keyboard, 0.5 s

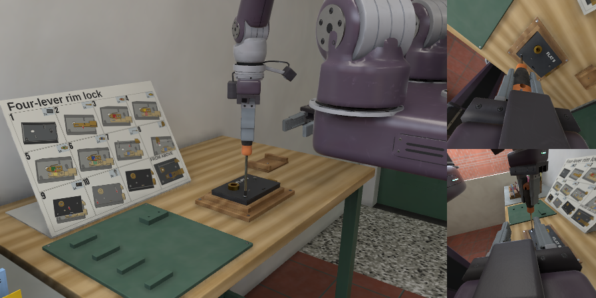R 179 245 1003, -73 11 -67, -68 -3 73, 50. L 58 243 934, 0 100 -1, 7 1 100, 32. Base. Camera 424, 0 29 96, 100 -1 0

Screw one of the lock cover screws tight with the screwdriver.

L> e36 l1 x10
